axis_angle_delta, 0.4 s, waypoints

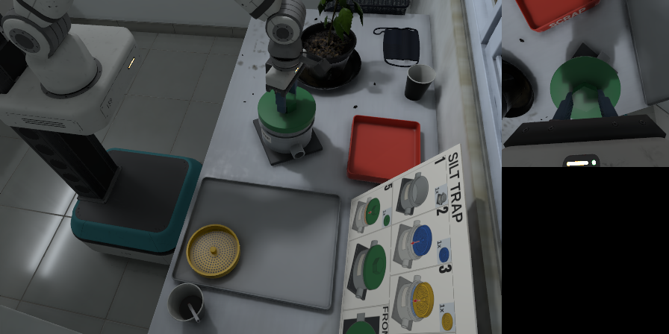R 642 0 142, 0 0 -100, -30 -95 0, 44. Base. Camera 746 -618 819, -19 51 -84, 97 21 -9

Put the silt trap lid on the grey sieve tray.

position: 0.6 -6.3 2.9; rotation: -0.02 0.02 -1.00 7.9; gripper: 3.5
base: 0.0 0.0 0.0
